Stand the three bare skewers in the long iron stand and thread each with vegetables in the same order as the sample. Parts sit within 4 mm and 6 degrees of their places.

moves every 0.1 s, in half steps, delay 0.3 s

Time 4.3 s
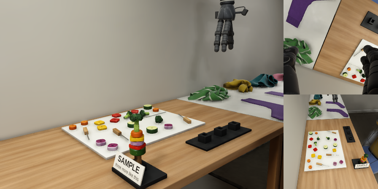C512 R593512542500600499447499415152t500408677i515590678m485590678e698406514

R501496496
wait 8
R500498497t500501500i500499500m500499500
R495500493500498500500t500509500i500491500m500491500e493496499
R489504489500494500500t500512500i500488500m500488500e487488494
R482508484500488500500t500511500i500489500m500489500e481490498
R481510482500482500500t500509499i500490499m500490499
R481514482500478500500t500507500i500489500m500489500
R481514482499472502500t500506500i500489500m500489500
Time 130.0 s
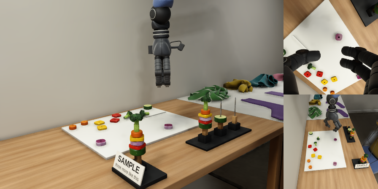C512 R516546494502600498490498401043t500466659i515532660m485532660e618429526

R422524548505536504500e437534483
R423526546505534504500
R424530545503534502500
R426534546503536502500
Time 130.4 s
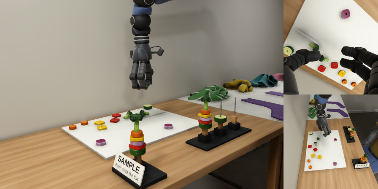C512 R498550505502600498463499407043t500466659i515532660m485532660e604433522

R427540544504536501500
R431546542504536501500e431554471
R435552538503534502500e434558471
R449556529503526502500
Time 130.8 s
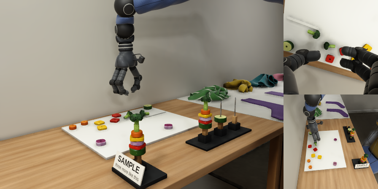C512 R481558516502600499439500421043t500466659i515532660m485532660e589442517

R467556520503516502500
R484542510503508502500
R496526502
R500510497
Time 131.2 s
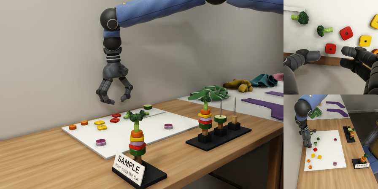C512 R468570525502600499423501436043t500466659i515532660m485532660e575454511

R501502496
R501498496502500501500
hold
R501500498
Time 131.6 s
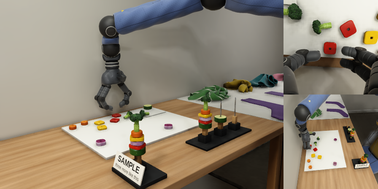C512 R467575526501600500422501438043t500466659i515532660m485532660e572459510

R504514498
R508528496
R505532497
R502530497
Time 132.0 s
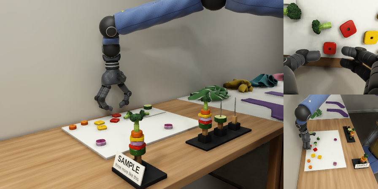C512 R467576526501600501422501438043t500466659i515532660m485532660e572459511

R501524496
R500516497
R500506497
hold
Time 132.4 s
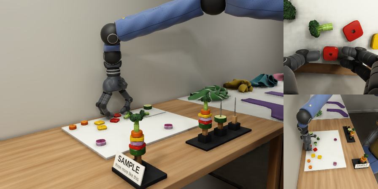C512 R468584526501600501422501438043t500466659i515532660m485532660e572463512

Ri500501501
Rt500505500i500497501m500497501
Rt500506500i500496501m500496501
hold
Rt500504500i500496501m500496501
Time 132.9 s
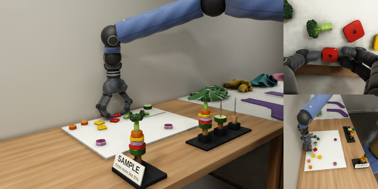C512 R467585525500600501422501438043t500466658i515531659m485531659e572465512

Ri500496501m500496501
Rt500502500i500496501m500496501
Rt500498500i500500501m500500501
Rt500503498i500497499m500497499
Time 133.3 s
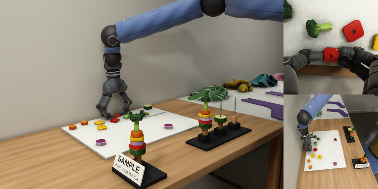C512 R467585525500600500422500438033t500472658i515528659m485528659e572465512

Rt500509495i500493497m500493497
Rt500514493i500490495m500489495
Rt500512494i500490496m500490496
R504500498t500513495i500489496m500489496
hold
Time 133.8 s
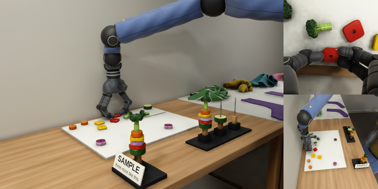C512 R467585525500600500422500438028t500474657i515525659m485525659e572465512

Ri500489497m500489497
Ri500488496m500488496
hold
R504490498e489498491
R505476497
R510450490500496500500
R522430482500490500500
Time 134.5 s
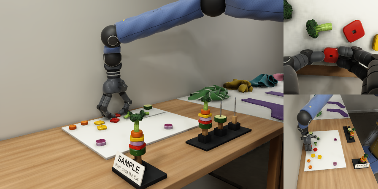C512 R467585526500600500422501438026t500475657i515524659m485524659e572465512

R536418467500480500500
R550418456501472498500e540440511
R560422450501466498500e549436513
R563430445498464499500e553442514
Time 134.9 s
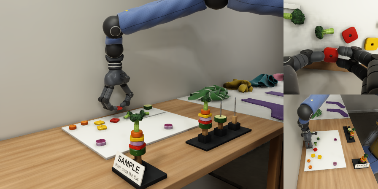C512 R471574523500600501425500434026t500475658i515524659m485524659e576458514

R567436444497464498500
R570440440498464496500
R574442439500464497500
R575444437498464499500e557458512
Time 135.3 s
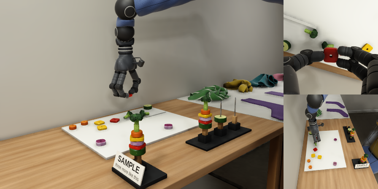C512 R484558512499600502445501417026t500475658i515524659m485524659e589443517

R575448437498462499500e555458508
R575452437498462496500e552462505
R578456437498464496500e551470507
R578460437500464497500e552474508
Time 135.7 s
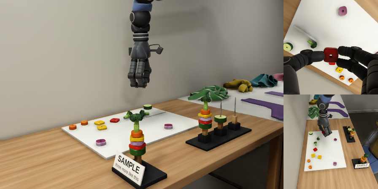C512 R500545499499600502470501405026t500475658i515524659m485524659e603432521

R581464436500462497500e551476507
R581468436498462496500e549478506
R581474436497464498500e549482506
R579480438500464497500
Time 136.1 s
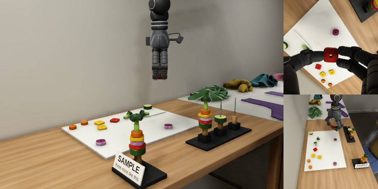C512 R517537486499600502498502400026t500475658i515524659m485524659e616423522

R580488441500462497500
R580496441498462496500e539494508
R580510443498464496500e535500510
R578524447498464499500e530510514
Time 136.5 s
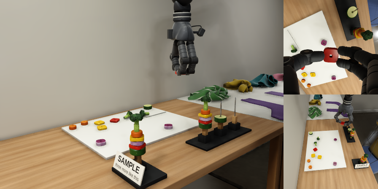C512 R535532473498600502526503404026t500475658i515524659m485524659e627418523

R570546456498464499500
R560566469500468497500
R541568484500480497500
R523558493498492499500e497536520
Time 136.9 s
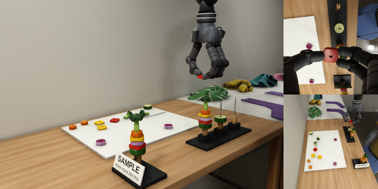C512 R553535461498600502552503415026t500475658i515524659m485524659e635417524

R514534498
R510512500
R506500499
hold
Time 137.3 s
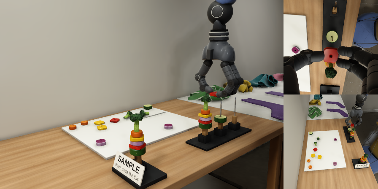C512 R561550459499600501563501422026t500475658i515524659m485524659e634424528

R500498497
hold
R503498500
R514502508500498500500
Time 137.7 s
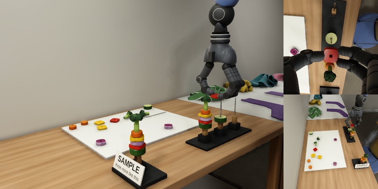C512 R562550459499600501562501422026t500475658i515524659m485524659e634425529

R523506516
R520508513
R512508507
R504508501
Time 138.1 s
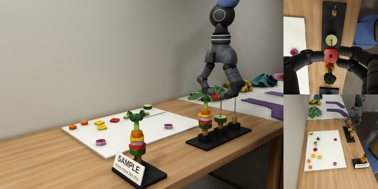C512 R563551461499600501563501422026t500475658i515524659m485524659e636426530

R500508497
R500508497
R501508498
R502508497
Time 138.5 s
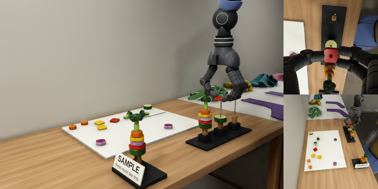C512 R566554462499600501563501422026t500475658i515524659m485524659e639429532

R501512496e497504500
R500526497e492514504
R500538497
R500544497
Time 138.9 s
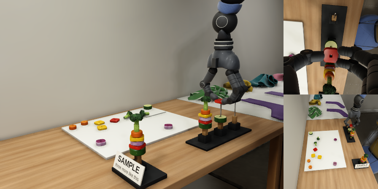C512 R566556462499600501563501422026t500475658i515524659m485524659e638431533

R501542498
R501528498
R502512497t500509496i500491496m500491496
R501502496t500503499i500497499m500497499
